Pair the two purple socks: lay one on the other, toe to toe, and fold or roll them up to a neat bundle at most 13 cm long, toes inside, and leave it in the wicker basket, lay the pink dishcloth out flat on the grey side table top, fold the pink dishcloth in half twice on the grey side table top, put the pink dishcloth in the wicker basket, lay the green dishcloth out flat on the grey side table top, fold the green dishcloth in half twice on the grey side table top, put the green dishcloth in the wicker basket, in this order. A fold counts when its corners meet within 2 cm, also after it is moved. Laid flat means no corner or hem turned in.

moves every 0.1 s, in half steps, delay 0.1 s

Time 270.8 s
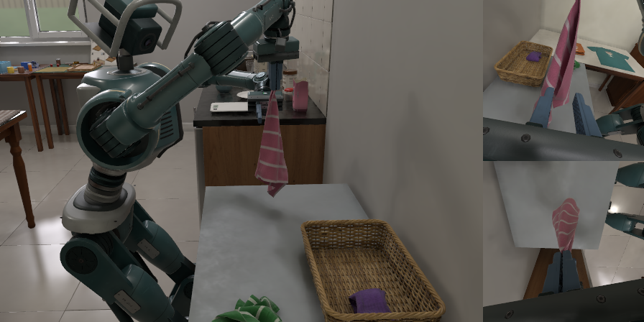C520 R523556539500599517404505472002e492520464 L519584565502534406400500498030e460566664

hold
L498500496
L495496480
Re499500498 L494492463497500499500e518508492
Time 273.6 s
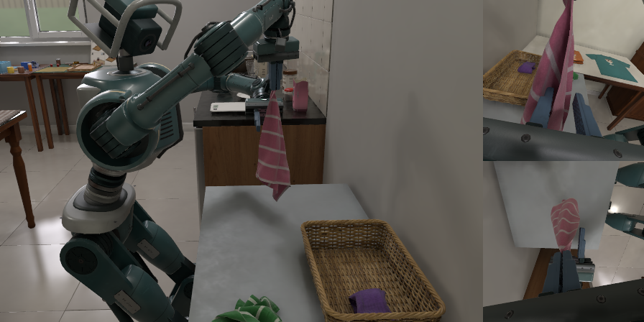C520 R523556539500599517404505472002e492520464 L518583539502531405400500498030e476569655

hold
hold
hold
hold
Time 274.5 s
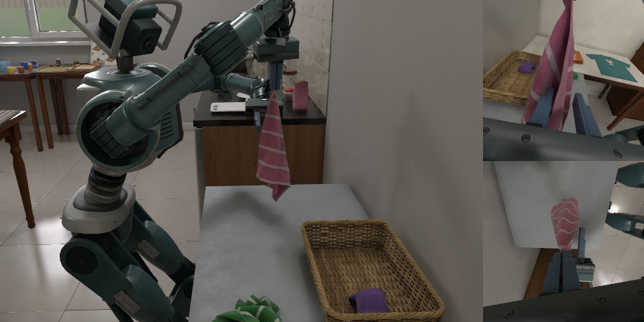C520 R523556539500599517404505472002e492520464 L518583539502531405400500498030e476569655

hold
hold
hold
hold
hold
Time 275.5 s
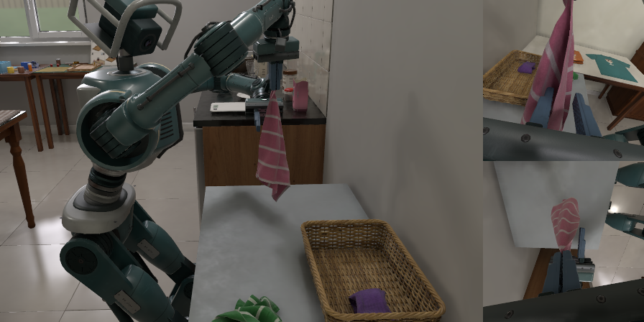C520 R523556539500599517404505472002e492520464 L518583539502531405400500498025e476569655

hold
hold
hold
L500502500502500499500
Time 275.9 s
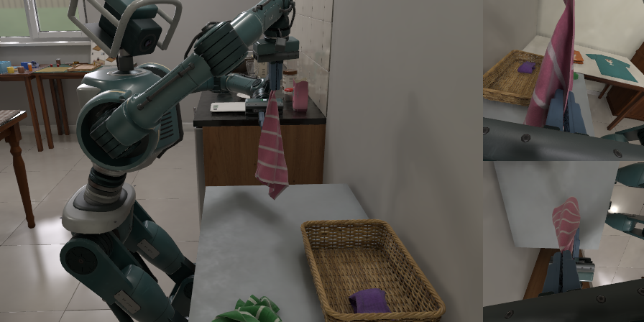C520 R523556539500599517404505472002e492520464 L518583539502531405400500498004e476569655

L501518502504500500500
L501536502506500499500
L502548504509500500500e502500499
L503552505509500500500
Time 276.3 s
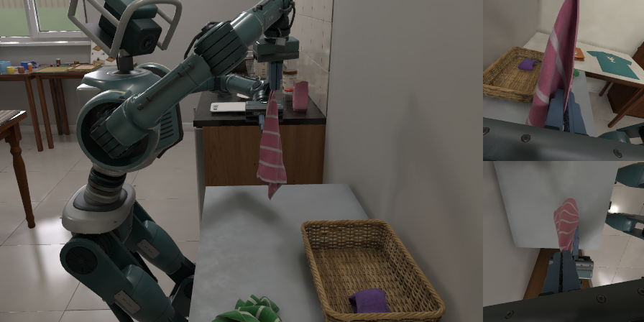C520 R523556539500599517404505472002e492520464 L518589539502534406400500498004e477570654

L503554505511500499500
L500554504512500501500
L502548504509500500500
L502542504509500500500
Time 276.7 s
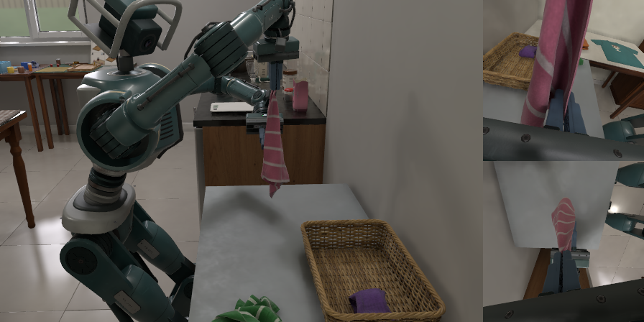C520 R523556539500599517404505472002e492520464 L518600540502541409400500498004e477571654

L502526504
hold
hold
L500500500
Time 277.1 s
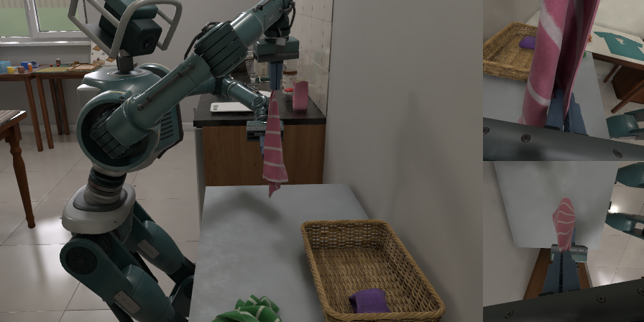C520 R523556539500599517404505472002e492520464 L518604541502544410400500498004e478572653

hold
hold
hold
hold
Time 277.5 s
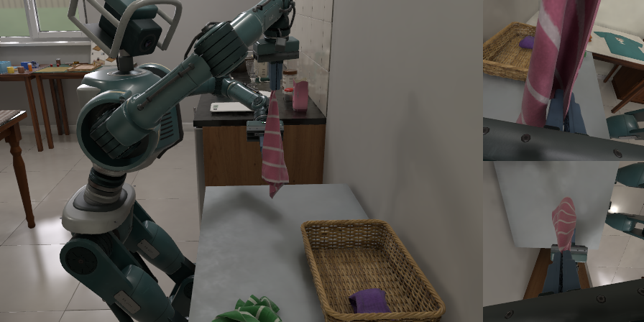C520 R523556539500599517404505472002e492520464 L518604541502544410400500498004e478572653

hold
hold
hold
hold
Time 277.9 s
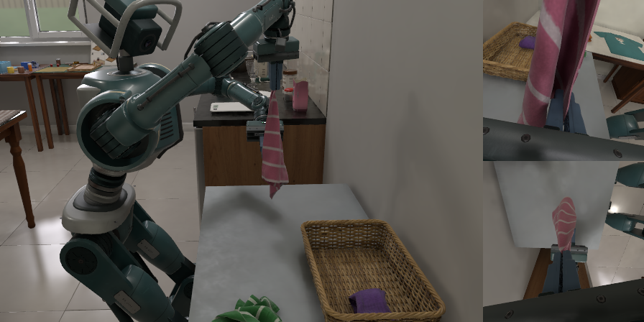C520 R523556539500599517404505472002e492520464 L518604541502544410400500498004e478572653

hold
hold
hold
hold
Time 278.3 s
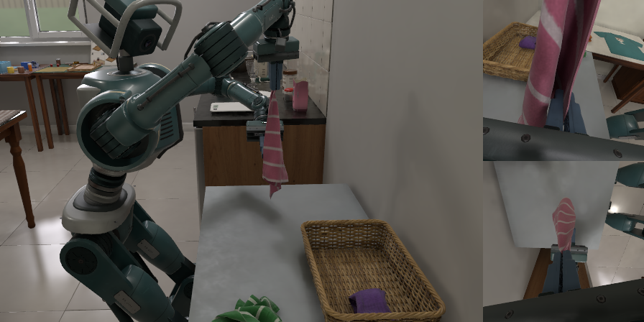C520 R523556539500599517404505472002e492520464 L518604541502544410400500498004e478572653

hold
L500510509
L499520521502500499500
L499526527504500500500e485500511
L499528527
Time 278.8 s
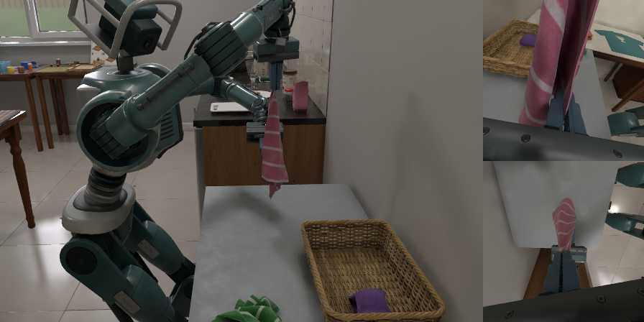C520 R523556539500599517404505472002e492520464 L518608544502545411400500498004e476573655

L500528524503500501500
L500526524
L501514515502500499500
hold
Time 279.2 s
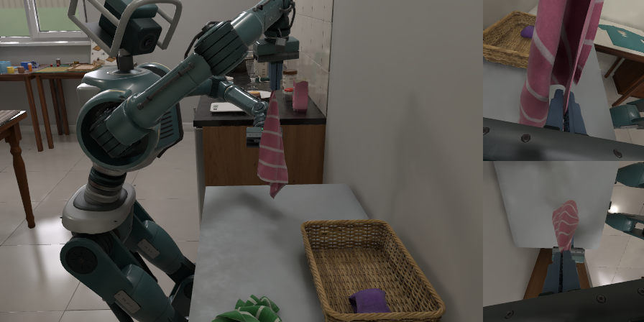C520 R523556539500599517404505472002e492520464 L518613549502546411400500498004e473575657

hold
hold
hold
hold
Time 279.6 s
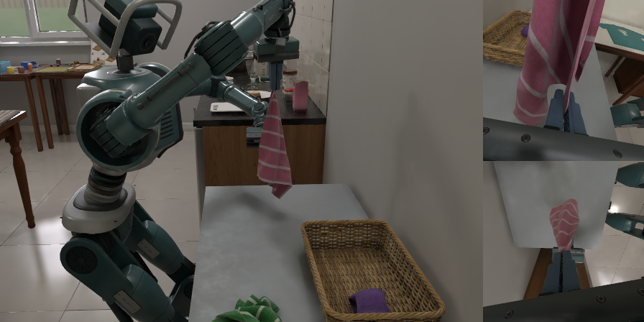C520 R523556539500599517404505472002e492520464 L518613549502547412400500498004e473575657

hold
hold
hold
hold
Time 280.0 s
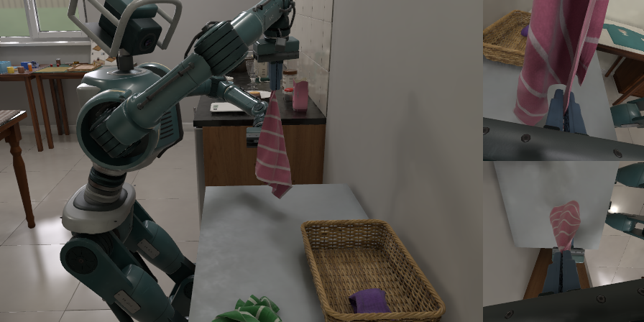C520 R523556539500599517404505472002e492520464 L518613549502547412400500498004e473574657

hold
hold
hold
hold
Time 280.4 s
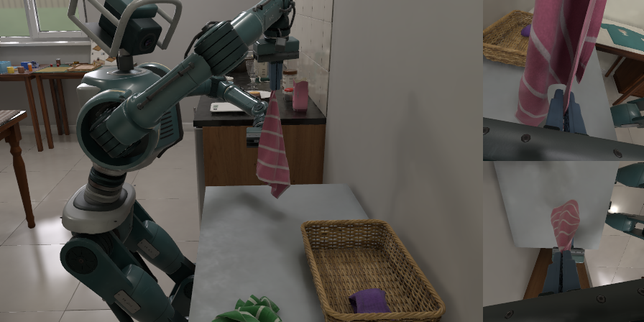C520 R523556539500599517404505472002e492520464 L518613549502547412400500498004e473574657

hold
hold
hold
hold
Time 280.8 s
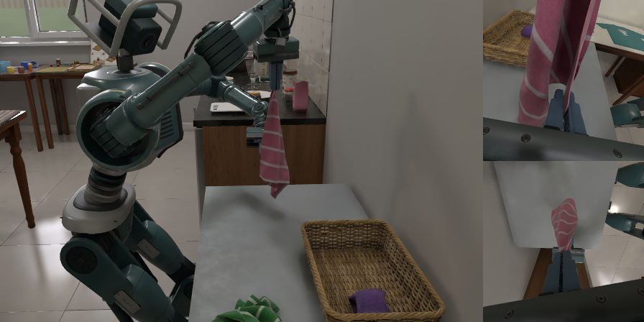C520 R523556539500599517404505472002e492520464 L518613549502547412400500498004e473574657

hold
hold
hold
hold
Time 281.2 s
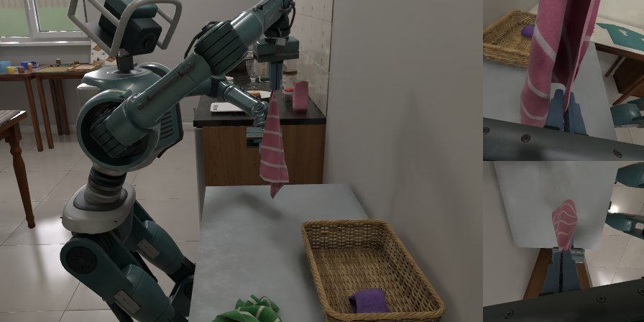C520 R523556539500599517404505472002e492520464 L518613549502547412400500498004e473574657

hold
L501498511
L499496522
L499494527
L498494523
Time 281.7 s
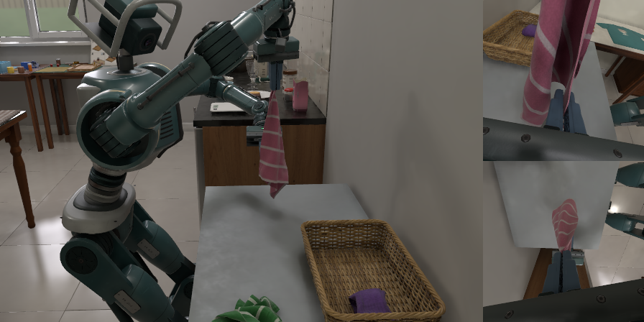C520 R523556539500599517404505472002e492520464 L518612553502547412400500498004e470574659

L500496513
hold
hold
hold
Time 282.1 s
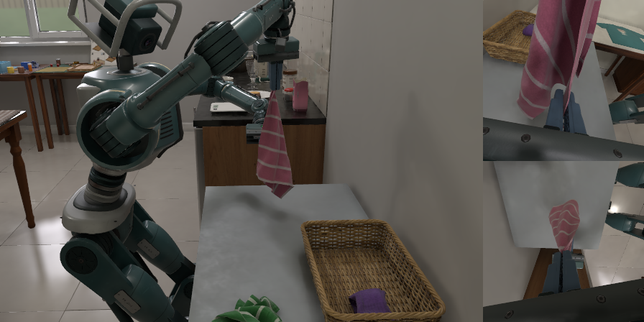C520 R523556539500599517404505472002e492520464 L518612554502547412400500498004e469574660

hold
hold
hold
hold
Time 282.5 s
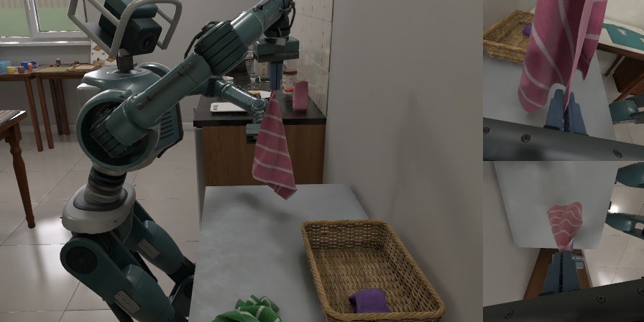C520 R523556539500599517404505472002e492520464 L518612554502547412400500498004e469574659

hold
L500500500500500500495
hold
hold
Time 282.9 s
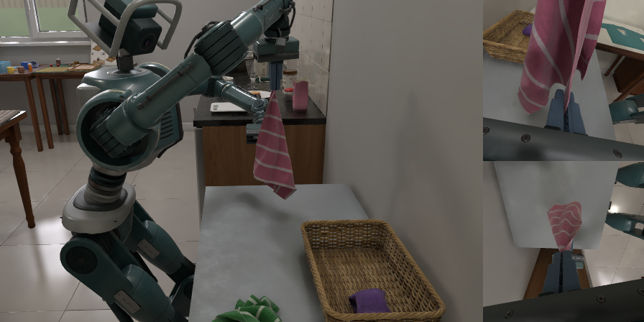C520 R523556539500599517404505472002e492520464 L518612554502547412400500498002e469574659

hold
hold
hold
hold
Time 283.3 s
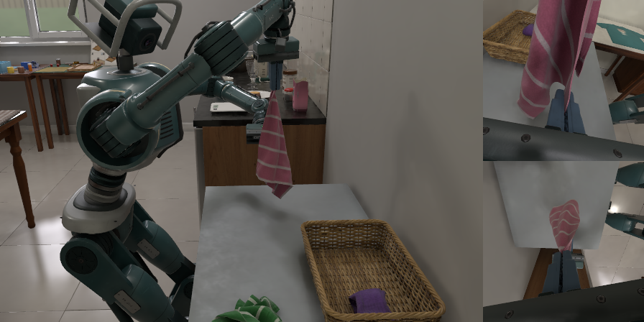C520 R523556539500599517404505472002e492520464 L518612554502547412400500498002e469574659

R517508490503502501500 L518494509511500499500
R537516480507506501500 L534488517522500499500
R554522470511508504500 L548482522532500498500e532450483
R563526466512508503500 L557478526537502498500e540442472
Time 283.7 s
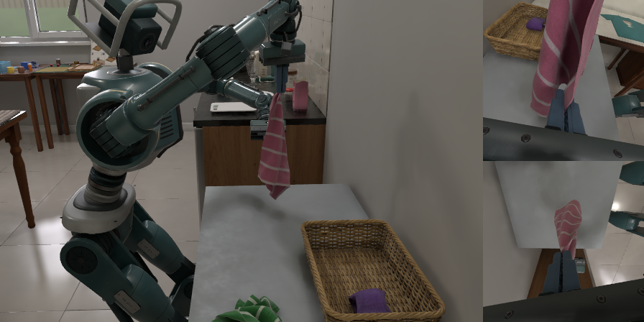C520 R530559535499598521403504475002e494524460 L524609557502558419400501498002e473569657

R570532465512508503500 L565476531541504498500
R572536466512508503500 L570476531543504497500
R573540468512508503500e516536488 L571474529546502498500
R571542469512508503500e514534491 L572474526546502498500
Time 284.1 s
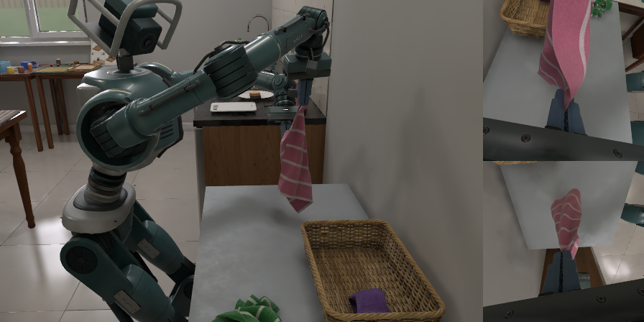C520 R545566528498595531402504481002e497532457 L539604564501581441400502501002e483557648

R570546470512508503500e518540496 L572474526545502497500
R569548472512508503500e519540502 L572478526544504499500
R570550474512508503500 L574476525544504499500
R565550478512508503500 L571478520544504499500
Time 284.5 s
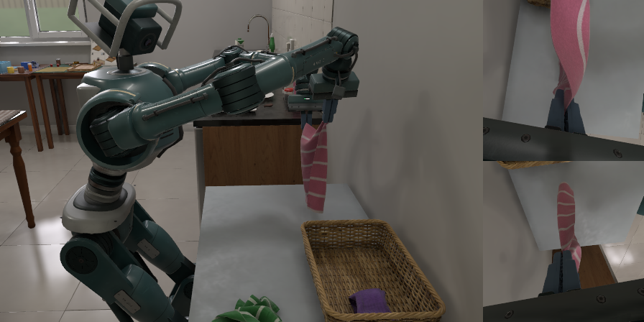C520 R560577521497592539401502487002e501540457 L554598570500595470400501504002e494547631

R558546482511508504500 L563480517539504499500
R550540483508506503500 L555484514535502499500
R537532489505504502500 L543486511526502499500
R525524493505504502500 L530490508519502498500
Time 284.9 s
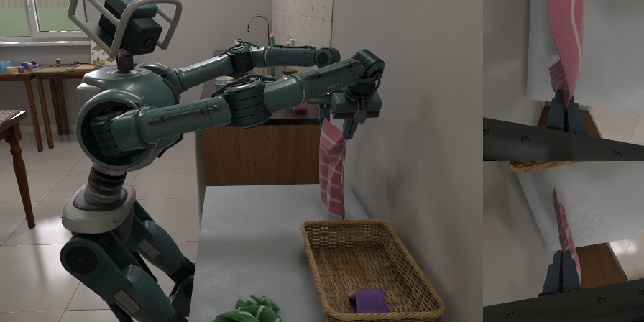C520 R571585518496589545400500491002e505548462 L566594573500600495400500506002e501544612

R514512498 L516496506511502499500
hold
L500502500
hold
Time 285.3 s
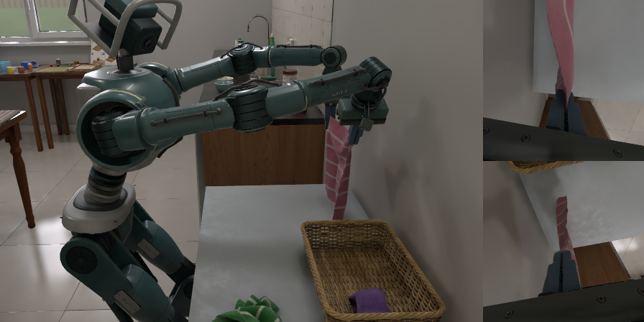C520 R572587518497588547400500492002e506549464 L568593574500600500400500506002e502544608

hold
hold
hold
hold
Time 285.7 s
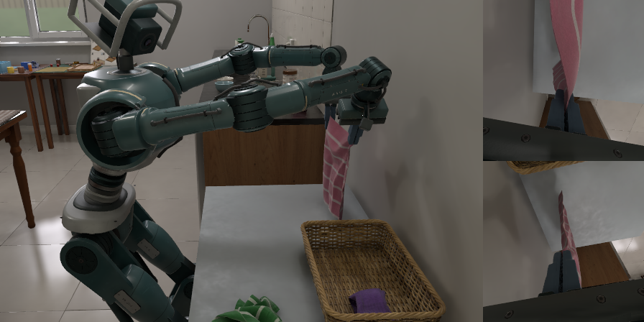C520 R572587518497588547400500492002e506549464 L568593574500600500400500507002e502544608

hold
hold
hold
hold
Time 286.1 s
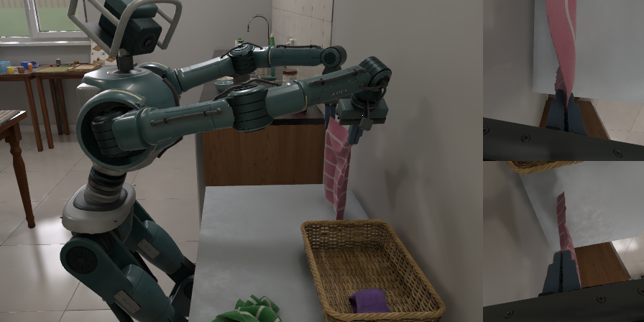C520 R572587518497588547400500492002e506549464 L568593574500600500400500507002e502544608

hold
hold
hold
hold
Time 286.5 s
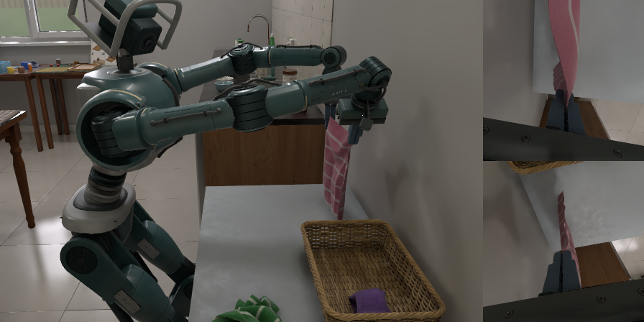C520 R572587518497588547400500493002e506549464 L568593574500600500400500507002e502544608

hold
hold
hold
hold
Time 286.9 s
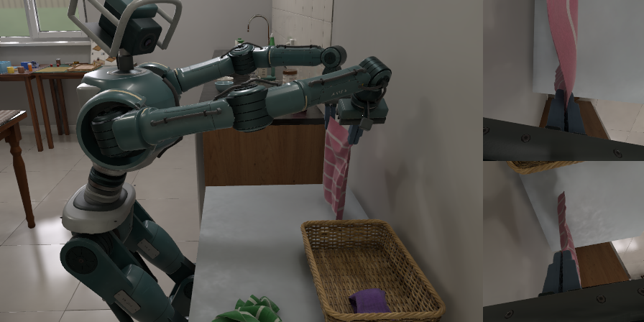C520 R572587518497588547400500493002e506549464 L568593574500600500400500507002e502544608

hold
hold
hold
hold
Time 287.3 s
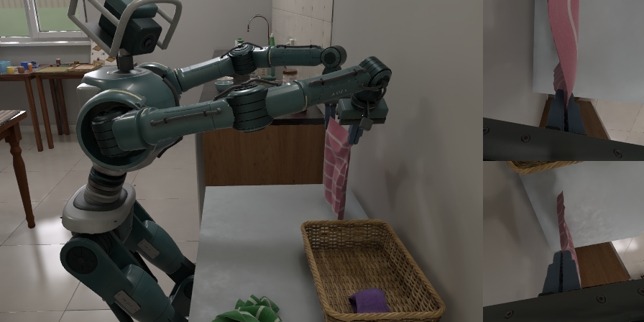C520 R572587518497588547400500493002e506549464 L568593574500600500400500507002e502544608

hold
hold
hold
hold
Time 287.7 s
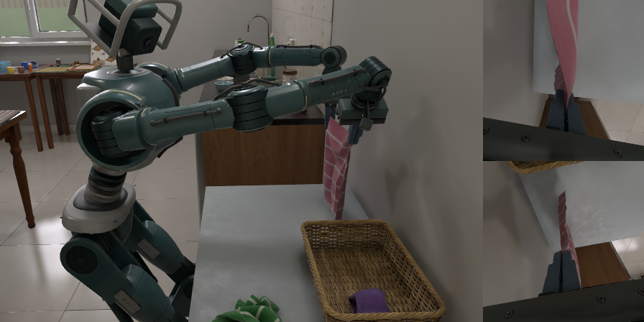C520 R572587518497588547400500492002e506549464 L568593574500600500400500507002e502544608

hold
hold
hold
hold
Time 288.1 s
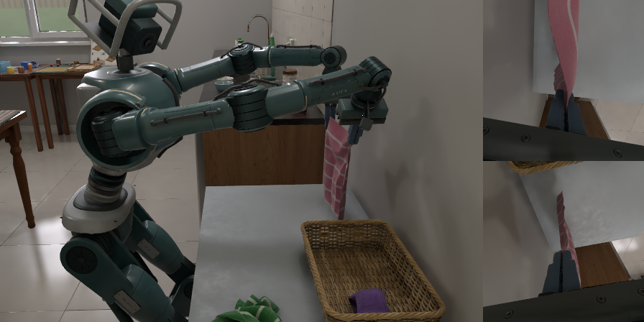C520 R572587518497588547400500492002e506549464 L568593574500600500400500507002e502544608

hold
hold
hold
hold
hold
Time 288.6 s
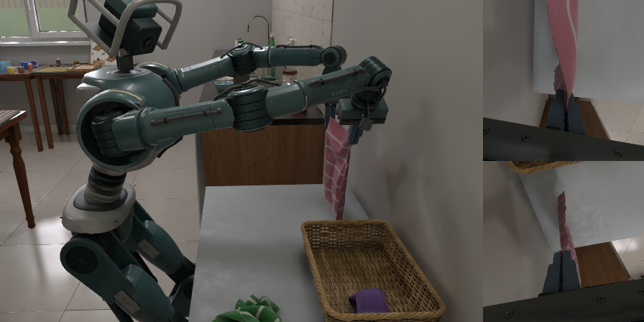C520 R572587518497588547400500492002e506549464 L568593574500600500400500507002e502544608

hold
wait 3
R484522494 L486520502e494494520
R466542489 L469540504
R446550488498502496500 L449546504500500496500
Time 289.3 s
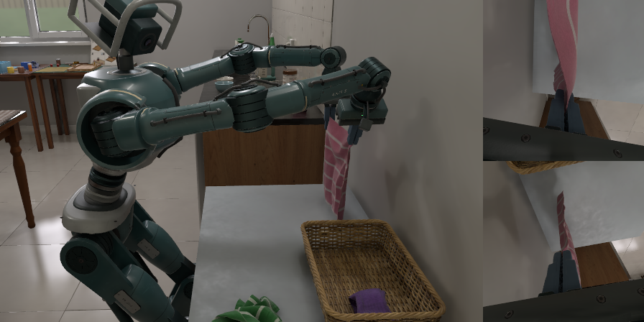C520 R571588517497588547400500492002e505550461 L567595574500600500400500507002e501544610

R430548491496502491500e465498411 L434546500500500491500
R417548493492502488500 L424544498499500489500
R411550493491500486500 L418546494499500489500
R413558494490490483500 L420552495502504490500e475496549
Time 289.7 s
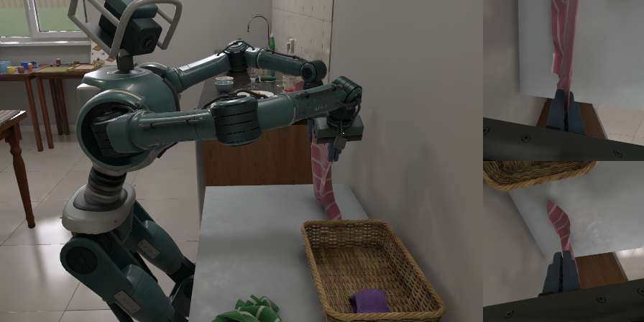C520 R555601515504590543400507494002e496550439 L552606574507600500400507506002e494543628

R419568496485480478500 L424560494502510490500e480500538
R426570497482474475500 L431562495502512490500e485508529
R429572496480474476500 L436568495501512488500e491514522
R429574496478474477500 L436568495503512488500
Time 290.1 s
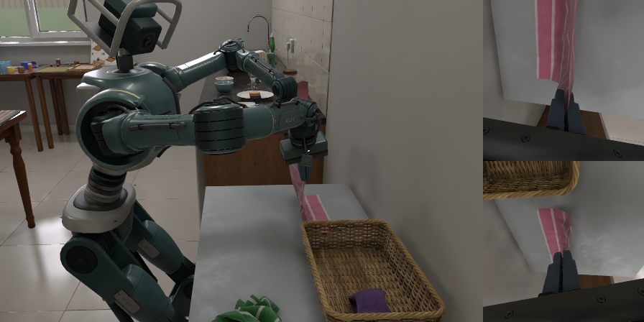C520 R538615514514593534405522478002e491551432 L537619573515599501402515513002e491544635

R432574497478474477500 L438568494504512489500
R429576496476474478500 L436570495504512489500
R431574495477474480500 L438568496503512488500
R429574496476474482500 L436568495503512488500
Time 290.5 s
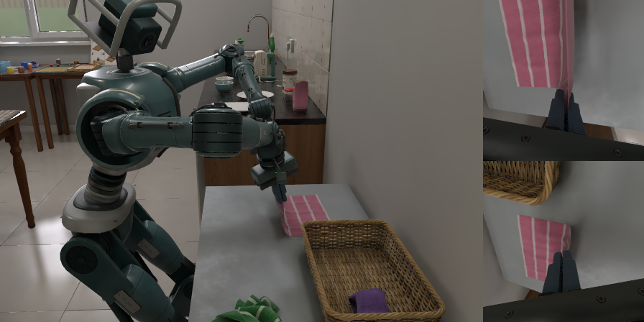C520 R523631513524594522416532456002e492554432 L523634571524597502405523522002e492549636

R429572496475476485500e523554520 L436564495504510489500
R428572496474480486500 L431560495505510491500
R429566496475484490500 L429554494503510492500
R441552497479488492500e506606517 L438542496502510495500
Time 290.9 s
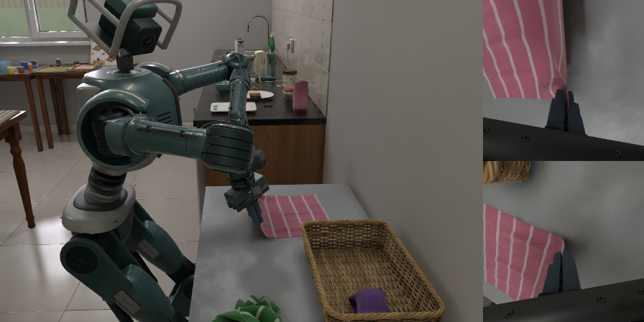C520 R507647512532594510428530437002e498565440 L508648570531595503409529530002e495559633

R454542497485492496500e491612504 L454530495503506496500e509548496
R473526495492496497500e492562502 L473516495e502538499
hold
L499500503500502500500
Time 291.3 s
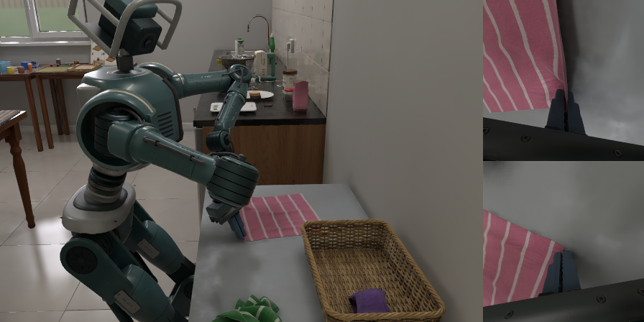C520 R499654511534594503433527431002e497580440 L499653569534594503411531534002e496566632

hold
hold
hold
hold
R500500500500500500520e497506499 L500500500499500498520
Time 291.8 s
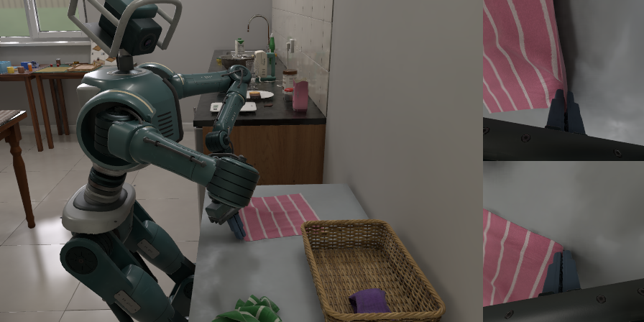C520 R499654511534594503433527431002e497580440 L499653569533594502411531534002e496565632

Re494512496 L500498500
hold
R499500498499500503500 L497500499501500502500
R494500496500500509500e492506488 L485502501502506510500
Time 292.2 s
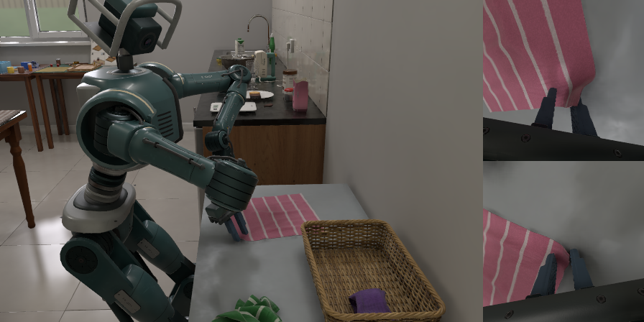C520 R499654511534594502433526431022e496581439 L499653569534594502411531534022e496565632

R488500493501498517500 L471500500502512519500
R482500491502498523500 L461500501501514522500
R482500491501500526500 L458500500502516523500
R482500491501500526500 L458500500500516524500
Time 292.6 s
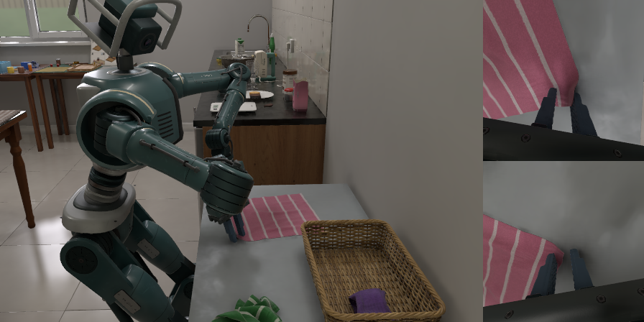C520 R495654509518598503430516430022e494581435 L492653569519598501412517544022e495563633

R485496492501500522500 L462496500499514522500
R490476493501500513500 L474478501501510515500
R495454498 L491454500
R498436501 L500438500
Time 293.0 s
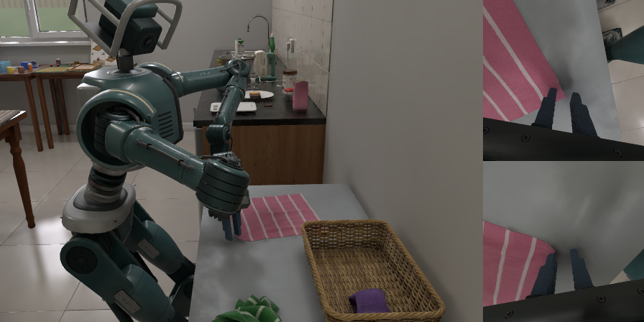C520 R493650508508600504429509431022e492579433 L486650569508600500414507550022e494561634

R500434500 L501436502
R500458500 L501458502
R499486498 L500486500
hold
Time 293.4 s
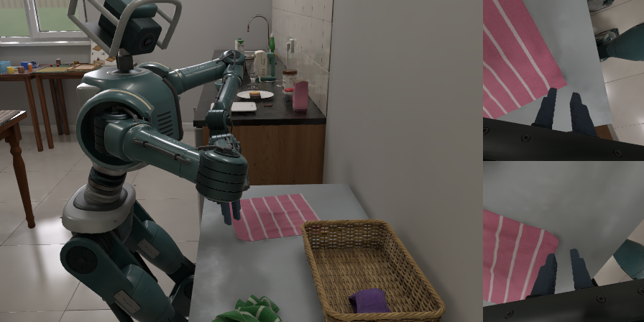C520 R493639508508600504429509431022e492573432 L486639570508600500414507550022e491553637

R500500500
R504500503498494501510 L504500500500498500510
R526500508498470501500e508488512 L526500503498492501500
R553502515496442500500e515480517 L550502507496484502500
